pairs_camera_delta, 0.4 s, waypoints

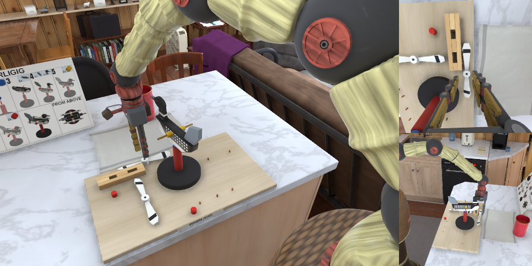R -192 53 935, 5 80 60, -46 -51 72, 36. Base. Camera 692, -2 -80 -60

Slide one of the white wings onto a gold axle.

position x=-2 y=+32 z=+27 rotation rx=+0.6 ry=+0.1 rz=+2.5 | base forward=+0 left=+0 turn_left=+0.0
